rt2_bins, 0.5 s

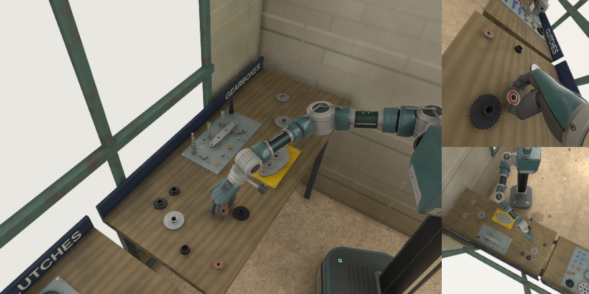R 698 70 15, 4 -3 -100, 71 71 0, 29, tips 15 25 124, 25 69 125, 5 69 125, -10 40 59, -21 39 54. Base. Camera 592 754 1091, 11 -67 -73, -99 -17 0

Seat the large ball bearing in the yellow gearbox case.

0 125 123 166 128 129 111 217 128 128 128 128 128 128 128 128 128 127 129 126 128 129 127 128 128 128
